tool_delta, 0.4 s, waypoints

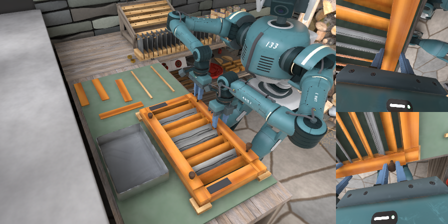R 140 643 860, 0 100 0, -46 0 89, 20. L 218 675 708, 0 100 -1, 89 1 46, 41. Base. Camera 1544, 0 66 76, 100 0 0

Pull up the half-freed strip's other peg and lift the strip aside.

R501500503500500500522 L500500511499500500490 B500500500
